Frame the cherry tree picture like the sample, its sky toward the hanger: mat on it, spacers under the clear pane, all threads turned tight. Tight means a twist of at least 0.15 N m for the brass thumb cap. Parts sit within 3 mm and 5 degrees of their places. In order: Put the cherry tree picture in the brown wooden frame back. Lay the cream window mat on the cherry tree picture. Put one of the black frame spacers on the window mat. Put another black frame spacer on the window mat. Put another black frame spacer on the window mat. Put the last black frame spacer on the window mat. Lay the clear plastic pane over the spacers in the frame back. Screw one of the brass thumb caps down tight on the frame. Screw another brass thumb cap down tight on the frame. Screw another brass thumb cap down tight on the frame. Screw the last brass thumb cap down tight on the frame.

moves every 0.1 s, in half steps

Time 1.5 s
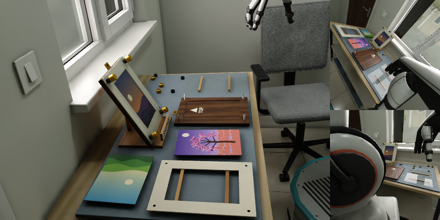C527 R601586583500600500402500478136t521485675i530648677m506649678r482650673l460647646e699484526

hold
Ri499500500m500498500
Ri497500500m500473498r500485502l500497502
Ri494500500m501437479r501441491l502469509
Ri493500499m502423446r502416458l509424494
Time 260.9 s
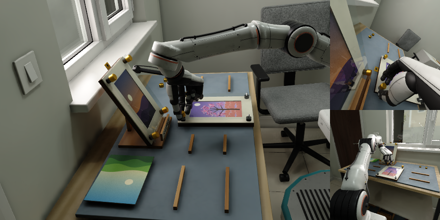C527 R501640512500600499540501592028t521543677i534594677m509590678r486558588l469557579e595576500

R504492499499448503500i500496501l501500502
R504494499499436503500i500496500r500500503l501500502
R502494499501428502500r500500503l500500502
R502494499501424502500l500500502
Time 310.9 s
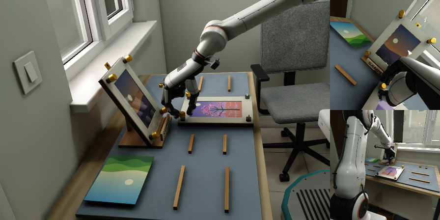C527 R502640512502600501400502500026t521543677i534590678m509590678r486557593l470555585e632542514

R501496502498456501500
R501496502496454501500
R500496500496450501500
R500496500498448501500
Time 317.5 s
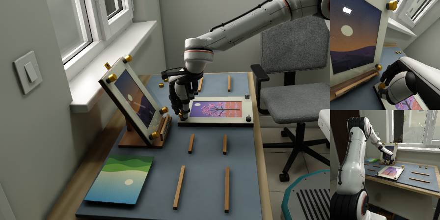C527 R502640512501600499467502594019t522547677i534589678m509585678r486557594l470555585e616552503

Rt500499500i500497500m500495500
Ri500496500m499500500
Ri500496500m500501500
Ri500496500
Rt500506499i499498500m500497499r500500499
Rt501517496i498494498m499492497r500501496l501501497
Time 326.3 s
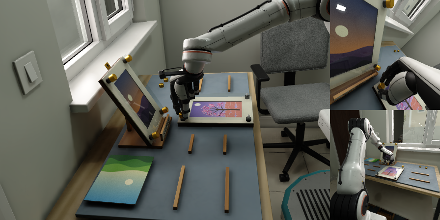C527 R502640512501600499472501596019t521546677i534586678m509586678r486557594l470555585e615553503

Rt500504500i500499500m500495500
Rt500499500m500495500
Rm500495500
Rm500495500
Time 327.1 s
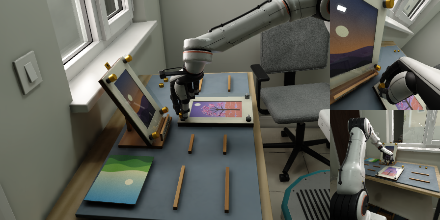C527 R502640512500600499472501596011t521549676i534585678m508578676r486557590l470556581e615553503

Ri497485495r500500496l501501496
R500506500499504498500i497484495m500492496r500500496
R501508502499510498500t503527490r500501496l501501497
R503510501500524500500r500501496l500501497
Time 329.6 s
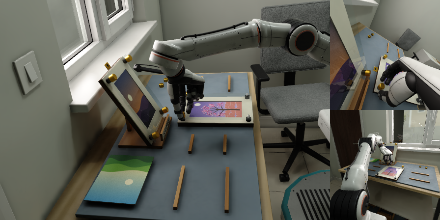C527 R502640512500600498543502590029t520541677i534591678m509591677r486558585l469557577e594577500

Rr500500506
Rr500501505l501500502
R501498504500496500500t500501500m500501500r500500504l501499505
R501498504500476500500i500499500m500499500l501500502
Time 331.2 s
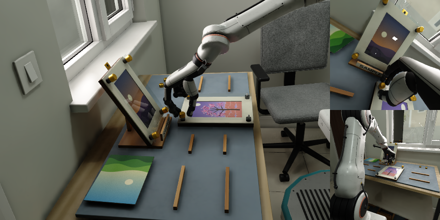C527 R502640513503600500406503535026t521543677i534590678m509590677r486557594l469556585e632543511

R501496502497450503500
R501496504497452503500
R501496504499456503500
R501496504498456501500
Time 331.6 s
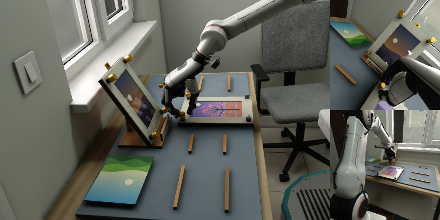C527 R502640513502600501400502499026t521543677i534590678m509590677r486557594l469556585e632542515

R501498502498456501500
R501498502498454501500
R503498501498450501500
R501496502498444501500
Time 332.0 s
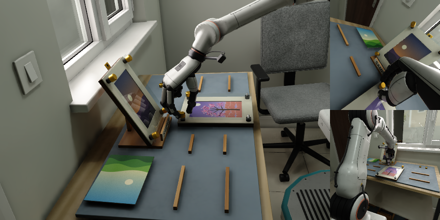C527 R502640513502600502406502465026t521543677i534590678m509590677r486557594l469556585e629544518

R501498502498438501500
R500500500497432499500
R500500500497426499500
R500502500497418499500
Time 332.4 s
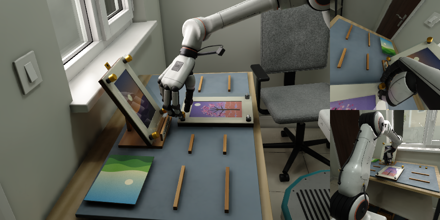C527 R502640513501600503436503424026t521543677i534590678m509590677r486557594l469556585e618551523

R501502502497428499500t500505500i500496500m500497500
R503502501497460497500m500496500
R503500501t500505500i500496500m500496500
Rt500505500i500495500m500496500
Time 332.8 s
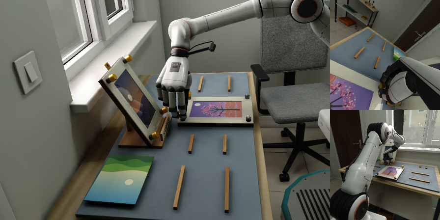C527 R502640513500600502465502406018t521547677i534587678m509587678r486557594l469556585e609559525

Rt500505500i500501500m500501500
Rt500500499i500499500m501500500
Rt501508497i499495498m500496498r500500499l501500499
Rt502518494i498489497m500490496r500500496l501501496
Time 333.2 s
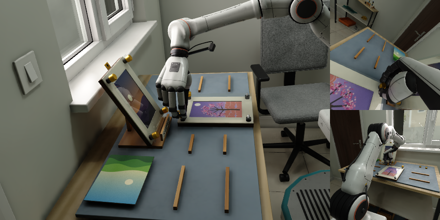C527 R502640513501600501464502407016t521549676i534586678m509587678r486557594l470556584e608559526

Rt503527490i497485495m499486494
Rr500500496l501501496
Rr500500496l501501497
R502500499500504500500i498486495r500500496l501501497
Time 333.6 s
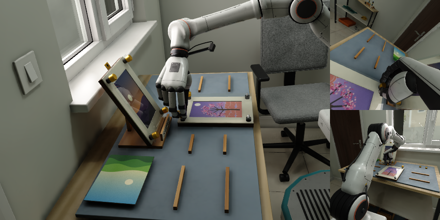C527 R502640513501600501464502407012t522551676i533585678m508585677r486557588l470557579e608559526

R502504499500518500500r500501496l500501497
R502506499500546500500r499501496l500500497
R503508501501566502500r499501496l500500497
R503508501501574502500r499501496l500501497
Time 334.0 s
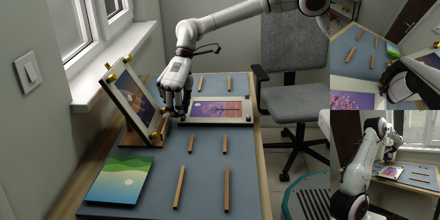C527 R502641513502600501439502421012t521552676i534584678m508585677r486558583l470558575e616552524

R502508499501572502500
R502508499503568501500r500502498l500501498
R501506502503560501500
R501508502503554501500
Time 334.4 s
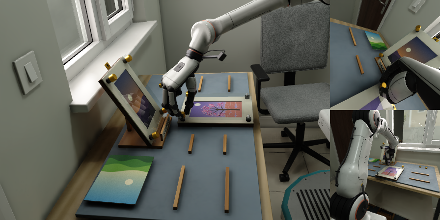C527 R502641513503600500408502461012t520552676i535584678m508585677r486560580l469559573e627545519

R501508504503548501500r499502499
R499506504503546501500
R500506506503544501500
R500506506503542501500t507525491
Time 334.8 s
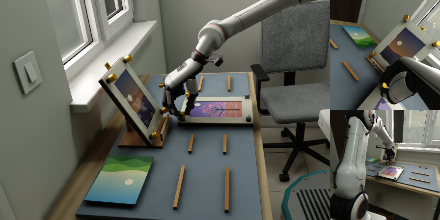C527 R502641512502600499400502493011t518552675i536583677m508587677r485561580l469559573e632543515

R500508506504542501500
R501508508504542499500t510524491
R501508508502548499500
R503508509502554499500t512524492
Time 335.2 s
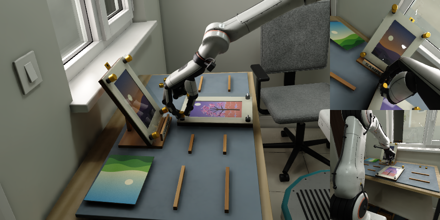C527 R502641512501600498403502524010t521553675i534579676m508588677r485561580l469559573e632542513

R503508503501560497500t507523492i497493497m500483494
R505508502503570497500
R505508502503580497500t502522492i497490496m500485495
R505508502501584497500
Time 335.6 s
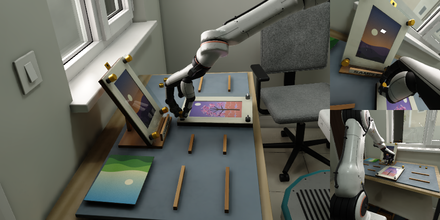C527 R501640512500600498426501568010t525553675i535582677m508587677r485561580l469559573e627545508

R506508504501588497500
R508508504501588496500t500522492i497489496
R510508503499574496500
R509508501499542496500
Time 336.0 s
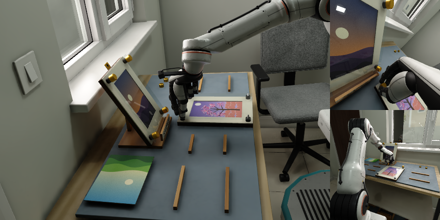C527 R501640512499600498478501598010t524553676i534582677m509587678r485561580l469559573e614554502

hold
hold
R511504502
R511498502t500517494i498492497m500488495
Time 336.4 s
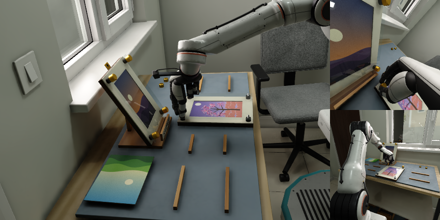C527 R501640512500600499483501599010t523552676i534581677m509587678r485561580l469559573e612556502

Rt500506498i499498499m500496498
Rt501500500i500501500m500501500
Rt501499500i500502500
Rt500499500i500502500m500501500
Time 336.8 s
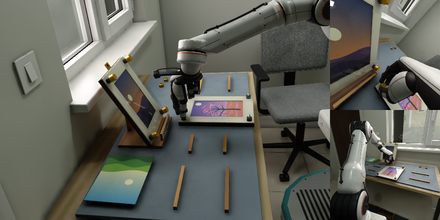C527 R502640512500600498484502599014t523550676i535583677m509589678r485561580l469559573e612556502

Rt500498500i500502500m500502500
Rt500497500i500503500m500504500
Rm500504500
Rm500504500
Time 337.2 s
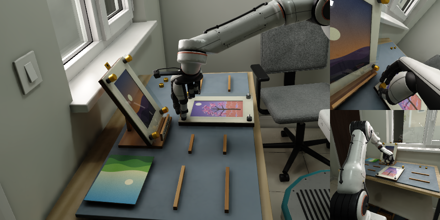C527 R502640513500600498484502599021t523547676i535587677m509591678r485561580l469559573e612556502

hold
R501498502500496500500i500499500r501500500l499500500
R501500502500480500500
R503502501500466500500t498501500i499500501m500499500r501496514l501496512
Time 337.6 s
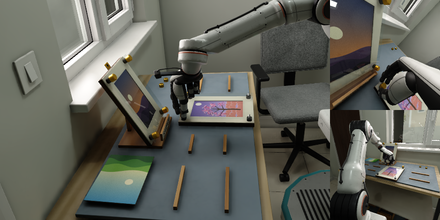C527 R502640513501600498478502597022t523547676i535586677m509593677r486561580l468559572e614555502

R504502501501476502500t498503500i499498501m500496500
Ri499498501r499498511l502498510
R502502499500498500500t500503500i499496500m500496500r499500503l501500503
Rt500498500i499500500m500496500
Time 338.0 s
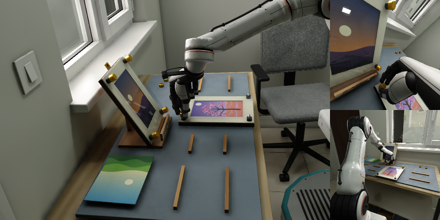C527 R502640513500600499467501594017t521548676i534585678m509589677r486557594l470556585e617552503

Ri500501500m500496501
Rm500496500
Rt500505499i500497499m500499499l500500499
Rt501516496i499492498m500494497r500500496l500501497
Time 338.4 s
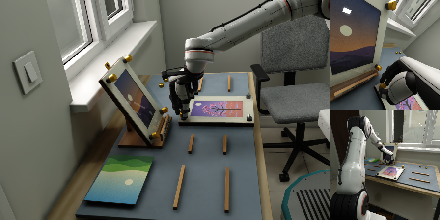C527 R502640513500600499467501594016t521548676i534585678m509587678r486557594l469555584e617552503

Rt502526492i498487496m500490495l501501496
Rt503526491i498487496m499488495r500500496l501501496
R503504501498504501500t503526490i497486495m499487494r500500496l501501496
R503506501497510499500m499487495r500500496
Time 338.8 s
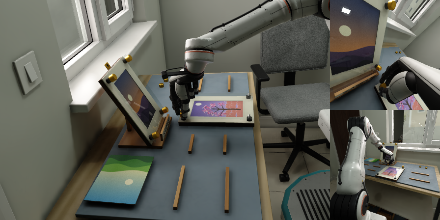C527 R502640513500600499469501595012t521551676i534583677m508586677r486557588l470557579e617552503

R503508501499524498500m500488495r500501496l501501497
R503510501499538498500r500501496l500501497
R504510501499546498500
R504510501499552498500i498489496r500501496l500501497
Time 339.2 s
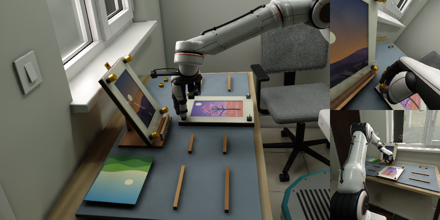C527 R501640513499600499496501600012t518551676i533581677m509587677r486558584l469558576e610558501

R506510500497552499500
R506510500497550497500t508526491r500501497l500501497
R506510500497548497500
R506510498497544499500t510525491m499486494r499502498
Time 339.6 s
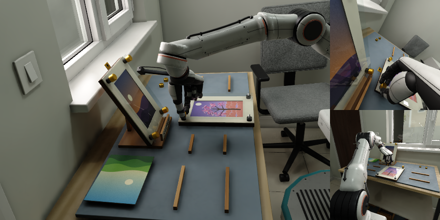C527 R501640513499600499531501595011t516552675i534580677m509587677r486559580l469559572e599569500

R506510498497526499500
hold
R508510497t512526491r500501499
R508510497499504498500
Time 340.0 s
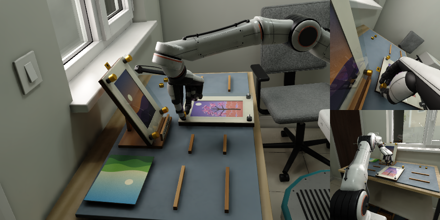C527 R501640513499600499537502593011t517552675i534580677m509587677r486560579l469559572e596574500

hold
hold
R508504497497502499500t510520493i497492497m499489496
R508500497t503507498i499497499m500496499
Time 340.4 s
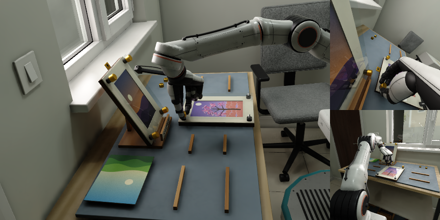C527 R501640513499600499537501593011t518552675i534581677m508587677r486561579l469559572e596574500

R508496497t500499500i500501500m500501500
Rt499499500i500501500
R506496500t500498500i500501500m500502500
Rt500498500i500501500m500502500
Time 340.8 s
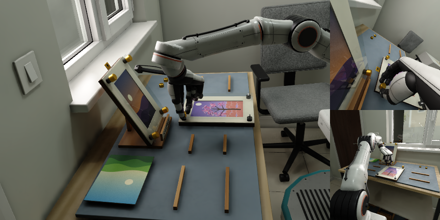C527 R502640513499600499538502592016t517549676i535584678m509589677r486561579l469559572e596574500

Rt501494500i499504500m500504500r500499502l500499502
R502498499t502494500i499506500
Rt503495501i499507500m500501501r500499507l501497507
Ri499505500m500499500r500499505l501498504
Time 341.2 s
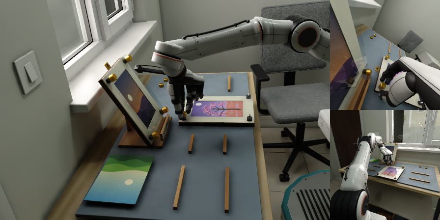C527 R502640512499600498538502592028t519543676i534591678m509592678r486559584l469557577e596574500

Rt502499500i499501500r500498509l501498508
Rt501500500m500499500r500498507
R503498501500496500500t501501500m500499500r500499507l501499506
R506498504500476500500t501503500i500501500r500500503l501500502
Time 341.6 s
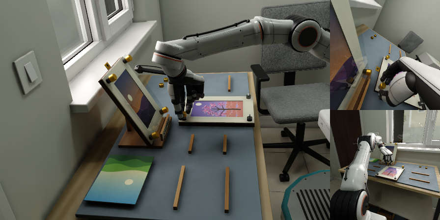C527 R502640513500600499535501594027t521543676i533591678m509591678r486557593l470555584e596574500

R506496506500452500500t501508499i500499500m500497499r500500499l501500499
R508496506500440500500t501500500i500501500m500499500r500500501l500500501
R506498504501430502500t500497500i500499500l500500501
R505500502499424503500t500497501m500500501
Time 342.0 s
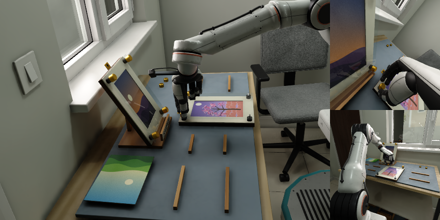C527 R503640513501600499488502599025t522544676i533591677m509589678r486557594l470555585e609559502

R504500501499448503500t500499500i500497500m500496500
R502500499501478502500t500499500
R502500499501496502500i500497501m500495500
Ri500497500m500496500
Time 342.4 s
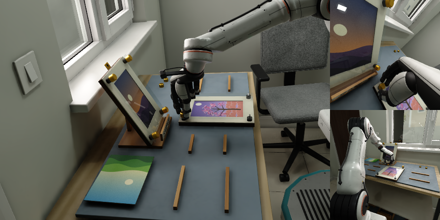C527 R503640513501600499472501596022t521542676i533588678m509584678r486557594l470555585e616553503

Ri500496500m500496500
Ri500495500m500495500
Ri500499500m500495500
Rm501500500
Rt500506499i500497499m500498499r500500499l501500499
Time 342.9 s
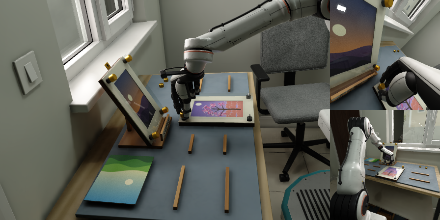C527 R503640514500600499472501596019t521542676i534585678m509581678r486557594l470555585e616552503

R502500499t501516496i499493498m499494497r500500496l501501496
Rt502524492i498488496m499489494
Rt503525492i497487496m499488494r500500496l501501496
R502502499498504501500i497485495r500500496l501501496
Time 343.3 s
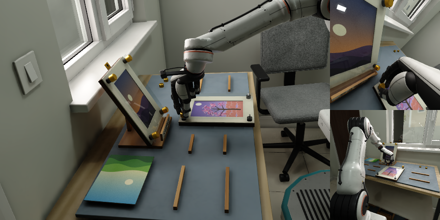C527 R503640513500600499472501596012t521548675i533584678m508578677r486557589l470557580e616552503

R503504501498508501500t503524492r500500496
R503506501499520498500m500489495r500501496l500501497
R502508499499534498500r500501496l500500497
R502508499499546498500
